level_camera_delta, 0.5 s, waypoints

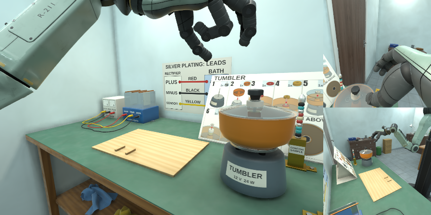R 124 -56 361, 58 76 28, 71 -32 -62, 59, tips 20 17 149, 30 95 150, 8 95 149, -14 48 80. Camera 272, -1 18 98, 100 4 0

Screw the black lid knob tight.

done
